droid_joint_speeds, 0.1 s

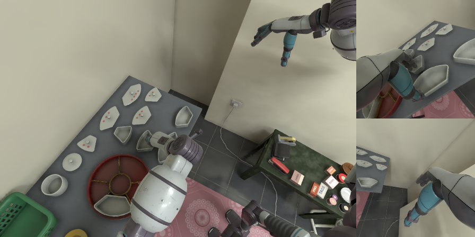R joints 92 67 -33 127 -107 100 -133, 597 -327 408, 0 0 -100, 100 0 0, 119, tips 21 -14 152, 30 130 154, 6 130 155. L joints 78 52 -65 128 32 -95 84, 630 179 83, 0 -2 -100, -95 -32 1, 86, tips 21 -5 153, 34 -111 155, 9 -111 155. Torso joints 454. Base. Camera 396 352 898, 34 -35 -87, -64 -77 7

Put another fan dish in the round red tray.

[-0.01, -0.01, -0.01, 0.02, -0.01, 0.01, 0.02, 0.00, 0.000, 0.000, 0.000, 0.000, 0.000, 0.000, 0.000, 0.000, 0.000, -0.02, -0.29, -0.09, -0.13, -0.16, -0.32, 0.33, 0.28, 0.000, 0.000, 0.000, 0.000, 0.000, 0.000, 0.000, 0.000, 0.000, 0.007, 0.000, 0.000, 0.00]
